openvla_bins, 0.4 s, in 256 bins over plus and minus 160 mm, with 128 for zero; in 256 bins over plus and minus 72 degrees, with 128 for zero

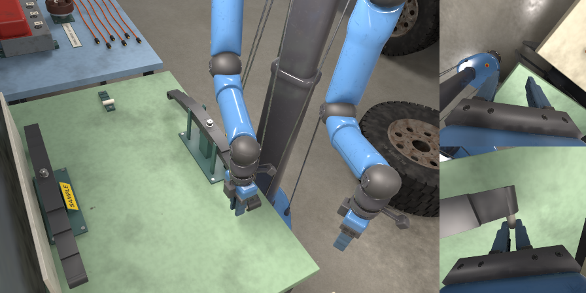R 52 180 1044, -5 76 65, 50 58 -64, 16. L 323 230 922, -10 70 71, -59 54 -61, 58. Base. Camera 1775, 10 -69 -71

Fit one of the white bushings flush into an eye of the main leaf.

135 126 131 128 128 128 26 128 128 128 128 128 128 157 128 128 128
